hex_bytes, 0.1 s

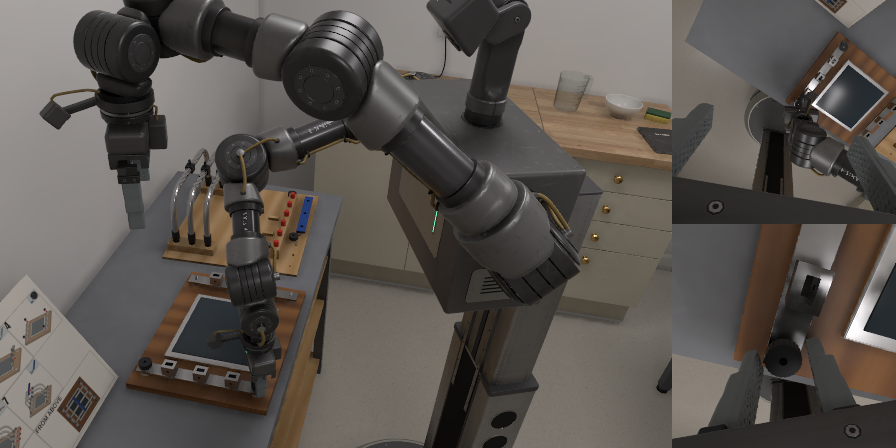R -94 1004 817, 0 100 1, -33 -1 94, 37. L -240 461 688, 0 100 0, -21 0 98, 110. Base. Camera 1054, 4 58 81, 100 -7 0

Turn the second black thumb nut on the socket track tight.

804803800800804540AAB800800800800800800000800800800
